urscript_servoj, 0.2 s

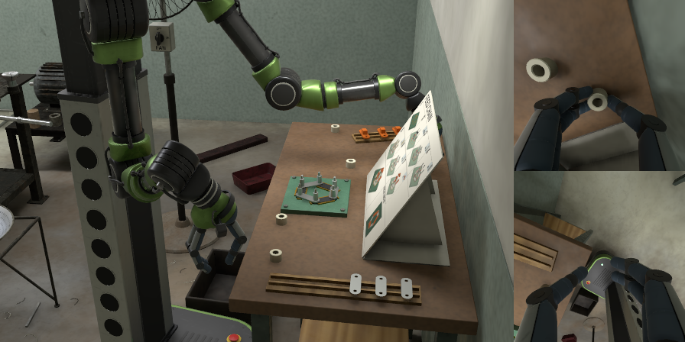R joints 43 -6 129 43 -110 116, 360 -385 97, 0 0 -100, -77 -64 0, 33, tips 0 -26 145, 12 24 146, -12 24 146. L joints 17 28 70 25 -66 140, 678 354 20, 0 -1 -100, 94 -34 0, 17, tips 0 17 145, 12 -17 146, -12 -17 147. Torso joints 656. Base. Camera 825 -1350 820, -32 84 -44, 94 35 -3
servoj([0.7536, -0.1121, 2.2432, 0.7458, -1.9155, 2.0304]) # right
rq_move(189) # right
set_thumb([0.000, -0.026, 0.145]) # right
set_index([0.012, 0.024, 0.146]) # right
set_middle([-0.012, 0.024, 0.146]) # right
servoj([0.2930, 0.4858, 1.2232, 0.4434, -1.1559, 2.4405]) # left
rq_move(220) # left
set_thumb([0.000, 0.017, 0.145]) # left
set_index([0.012, -0.017, 0.146]) # left
set_middle([-0.012, -0.017, 0.147]) # left
set_torso([0.656])
set_base([0.000, 0.000, 0.0000])

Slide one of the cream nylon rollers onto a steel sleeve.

rq_move(190) # right
set_thumb([0.000, -0.025, 0.145]) # right
servoj([0.2931, 0.4855, 1.2517, 0.4383, -1.1815, 2.4533]) # left
rq_move(250) # left
set_thumb([0.000, 0.008, 0.141]) # left
set_index([0.012, -0.008, 0.143]) # left
set_middle([-0.012, -0.009, 0.144]) # left
